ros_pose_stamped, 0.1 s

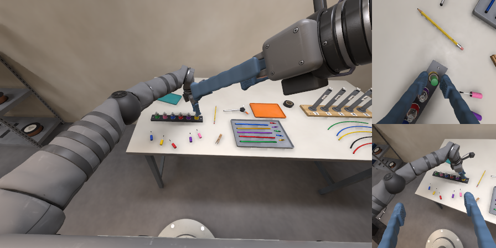R 352 -74 467, 56 46 -69, 51 -85 -16, 124. L 703 -52 73, 10 -26 -96, -93 -36 0, 26. Camera 99 1 625, 67 1 -74, 2 -100 0
right_pose: {position: {x: 0.3515, y: -0.0739, z: 0.4666}, orientation: {x: -0.893, y: -0.214, z: -0.355, w: 0.174}}
right_gripper: {position: 0.1240}
left_pose: {position: {x: 0.7029, y: -0.0521, z: 0.0732}, orientation: {x: 0.817, y: -0.560, z: 0.116, w: 0.081}}
left_gripper: {position: 0.0264}

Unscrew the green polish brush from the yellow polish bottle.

right_pose: {position: {x: 0.3515, y: -0.0737, z: 0.4667}, orientation: {x: -0.893, y: -0.214, z: -0.355, w: 0.174}}
left_pose: {position: {x: 0.7030, y: -0.0524, z: 0.0731}, orientation: {x: 0.809, y: -0.571, z: 0.112, w: 0.083}}
left_gripper: {position: 0.0003}
